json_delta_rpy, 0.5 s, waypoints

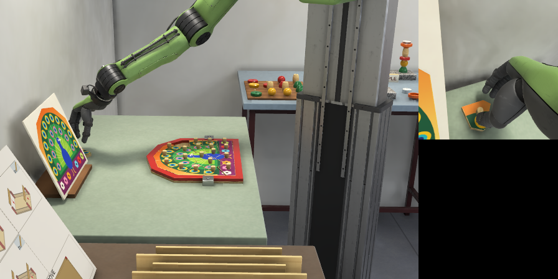R 375 -625 842, 21 -6 -98, -23 -97 1, 35, tips 15 22 125, 24 72 125, 7 72 125, -10 41 65. Base. Camera 1449 603 1404, -77 -54 -34, -58 82 1

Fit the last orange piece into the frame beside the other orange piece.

{"arm": {"position": {"x": -0.1, "y": 0.5, "z": -31.6}, "rotation": {"roll": 2.3, "pitch": -0.6, "yaw": 0.3}, "grip": 0.16, "thumb": {"thumb_x": 0.2, "thumb_y": 10.9, "thumb_z": 0.0}, "index": {"index_x": 0.0, "index_y": -10.1, "index_z": 0.0}, "middle": {"middle_x": 0.0, "middle_y": -10.1, "middle_z": 0.0}, "ring": {"ring_x": 0.0, "ring_y": -0.1, "ring_z": -0.2}}}
